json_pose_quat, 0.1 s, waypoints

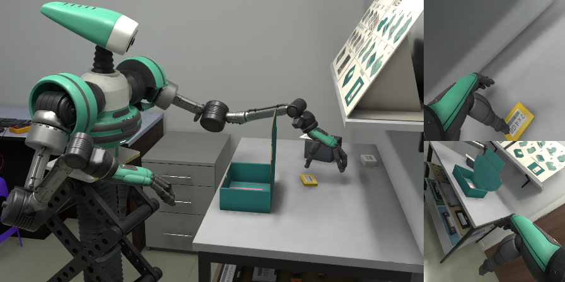R 401 -351 140, 15 15 -98, 65 73 21, 96, tips 15 -12 123, 21 101 126, 4 106 125, -12 107 122, -28 104 103. L 697 309 59, 1 0 -100, -100 -10 -1, 96, tips 15 12 123, 21 -104 125, 4 -106 126, -13 -106 121, -28 -104 103. Base. Camera 977 -1225 636, -40 87 -30, 91 41 -1
{"right": {"position": [0.401, -0.351, 0.140], "rotation": [0.043, 0.356, 0.928, 0.098], "gripper": 0.096, "thumb": [0.015, -0.012, 0.123], "index": [0.021, 0.101, 0.126], "middle": [0.004, 0.106, 0.125], "ring": [-0.012, 0.107, 0.122], "little": [-0.028, 0.104, 0.103]}, "left": {"position": [0.697, 0.309, 0.059], "rotation": [0.004, -0.741, 0.672, -0.006], "gripper": 0.096, "thumb": [0.015, 0.012, 0.123], "index": [0.021, -0.104, 0.125], "middle": [0.004, -0.106, 0.126], "ring": [-0.013, -0.106, 0.121], "little": [-0.028, -0.104, 0.103]}, "base": [0.000, 0.000, 0.000]}

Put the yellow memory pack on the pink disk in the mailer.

{"right": {"rotation": [0.042, 0.356, 0.928, 0.098], "index": [0.021, 0.106, 0.124], "middle": [0.004, 0.106, 0.126], "ring": [-0.012, 0.107, 0.121], "little": [-0.028, 0.104, 0.102]}, "left": {"position": [0.692, 0.306, 0.061], "rotation": [0.004, -0.693, 0.721, -0.006], "gripper": 0.095, "thumb": [0.015, 0.013, 0.124], "index": [0.021, -0.105, 0.125], "ring": [-0.013, -0.107, 0.121]}, "base": [0.000, 0.000, -0.001]}
